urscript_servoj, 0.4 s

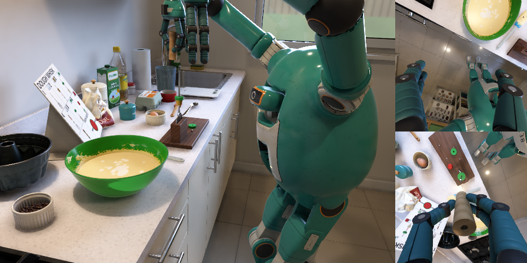R joints 129 56 -80 82 122 -106 -72, 436 -131 355, 1 0 -100, -64 77 -1, 17, tips 0 -17 145, 12 17 146, -12 17 146. L joints 134 73 -88 79 122 -115 130, 424 279 399, 0 1 -100, 0 -100 -1, 126, tips 0 75 145, 12 -74 147, -12 -74 147. Torso joints 481. Base. Camera 522 978 497, -15 -92 -37, -99 15 2
servoj([2.2492, 0.9834, -1.4044, 1.4343, 2.1344, -1.8584, -1.2594]) # right
rq_move(221) # right
set_thumb([0.000, -0.017, 0.145]) # right
set_index([0.012, 0.017, 0.146]) # right
set_middle([-0.012, 0.017, 0.146]) # right
servoj([2.3441, 1.2660, -1.5303, 1.3798, 2.1266, -2.0056, 2.2617]) # left
rq_move(0) # left
set_thumb([0.000, 0.075, 0.145]) # left
set_index([0.012, -0.074, 0.147]) # left
set_middle([-0.012, -0.074, 0.147]) # left
set_torso([0.481])
set_base([0.000, 0.000, 0.0000])

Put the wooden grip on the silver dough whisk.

servoj([2.2396, 1.0257, -1.3959, 1.4943, 2.1386, -1.8481, -1.2436]) # right
rq_move(251) # right
set_thumb([0.000, -0.013, 0.143]) # right
set_index([0.012, 0.013, 0.145]) # right
set_middle([-0.012, 0.013, 0.144]) # right
servoj([2.3447, 1.2656, -1.5300, 1.3808, 2.1272, -2.0055, 2.2633]) # left
set_base([0.000, 0.000, 0.0001])
